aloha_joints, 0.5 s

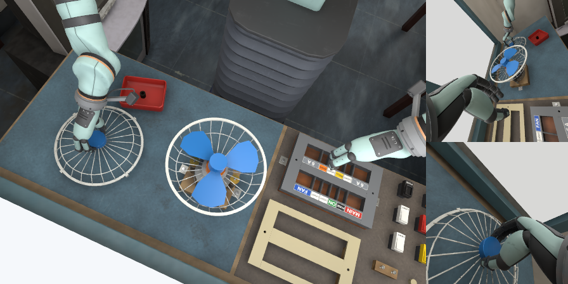R joints 75 60 -109 87 44 -38 104, 551 -315 62, 0 0 -100, 99 -11 0, 36, tips 12 9 105, 21 57 105, 6 58 105. L joints 84 83 -89 122 99 -39 15, 435 202 252, 0 0 -100, -61 79 0, 22, tips 12 -22 105, 20 -57 106, 5 -57 105. Torso joints 298. Base. Camera 714 -15 756, -38 -5 -93, -38 92 11
[1.459, 1.456, -1.550, 2.127, 1.721, -0.686, 0.266, 0.27, 0.012, -0.022, 0.105, 0.020, -0.057, 0.106, 0.005, -0.057, 0.105, 1.316, 1.048, -1.902, 1.516, 0.761, -0.664, 1.820, 0.45, 0.012, 0.009, 0.105, 0.021, 0.057, 0.105, 0.006, 0.058, 0.105, 0.298, 0.000, 0.000, 0.000]

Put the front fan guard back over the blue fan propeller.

[1.463, 1.460, -1.549, 2.129, 1.725, -0.689, 0.266, 0.27, 0.012, -0.022, 0.105, 0.020, -0.057, 0.106, 0.005, -0.057, 0.105, 1.596, 1.192, -1.987, 1.747, 1.002, -0.704, 1.634, 0.27, 0.015, 0.041, 0.097, 0.018, 0.041, 0.100, 0.005, 0.043, 0.100, 0.297, 0.000, 0.000, 0.000]
